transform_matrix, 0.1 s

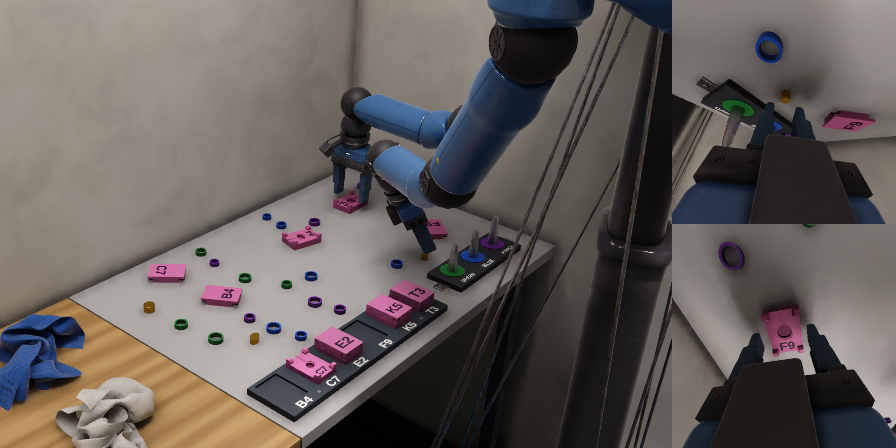R 507 -426 37, 0 0 -100, -95 32 0, 63. L 280 -246 41, -43 -20 -88, 42 -91 0, 28. Base. Camera -34 1447 966, 26 -85 -46, -95 -32 5
right matrix: -0.320 -0.948 0.002 0.507 -0.948 0.320 -0.001 -0.426 0.000 -0.002 -1.000 0.037; gripper: 0.063
left matrix: 0.803 0.416 -0.428 0.280 0.366 -0.909 -0.197 -0.246 -0.471 0.002 -0.882 0.041; gripper: 0.028
base: 0.000 0.000 0.000

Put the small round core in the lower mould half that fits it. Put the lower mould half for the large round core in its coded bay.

right matrix: -0.319 -0.948 0.002 0.507 -0.948 0.319 -0.001 -0.425 0.000 -0.002 -1.000 0.026
left matrix: 0.803 0.416 -0.427 0.280 0.366 -0.909 -0.198 -0.246 -0.471 0.003 -0.882 0.031
